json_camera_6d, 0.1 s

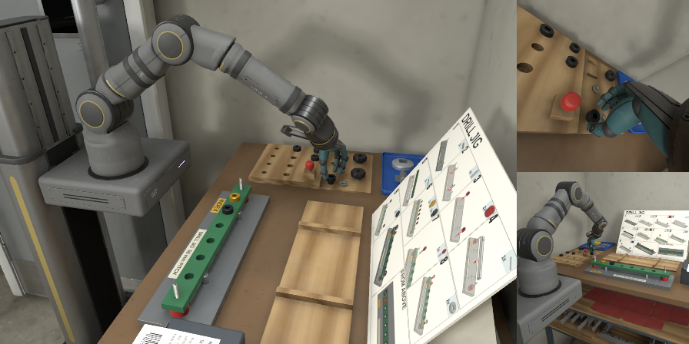R 184 1 1023, 3 88 48, 73 -34 59, 33, tips 13 16 104, 20 62 105, 5 62 105. Base. Camera 534, -4 -88 -48
{"arm": {"position": [0.184, 0.001, 1.023], "rotation": [-0.679, -0.331, 0.656, 0.734, -0.344, 0.586], "gripper": 0.033, "thumb": [0.013, 0.016, 0.104], "index": [0.020, 0.062, 0.105], "middle": [0.005, 0.062, 0.105]}, "base": [0.000, 0.000, 0.000]}

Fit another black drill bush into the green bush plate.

{"arm": {"position": [0.183, 0.008, 1.027], "rotation": [-0.679, -0.331, 0.655, 0.734, -0.344, 0.586], "gripper": 0.033, "thumb": [0.013, 0.016, 0.104], "index": [0.020, 0.061, 0.105], "middle": [0.005, 0.062, 0.105]}, "base": [0.000, 0.000, 0.000]}
